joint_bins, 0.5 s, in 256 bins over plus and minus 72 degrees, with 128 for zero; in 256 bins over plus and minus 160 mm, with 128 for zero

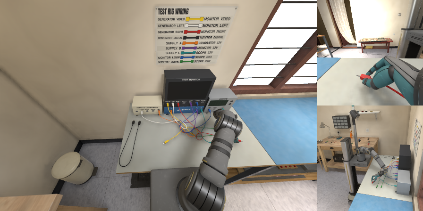R joints 38 68 5 64 127 -87 20, 337 -405 37, -20 -71 -68, -96 27 0, 2, tips 13 28 104, 14 48 105, 5 37 56. Torso joints 563. Base. Head -3 45. Camera 21 153 719, 71 -4 -71, -5 -100 0

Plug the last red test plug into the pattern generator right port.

110 87 137 193 110 148 141 2 129 132 126 129 123 126 128 129 126 128 128 128 128 128 128
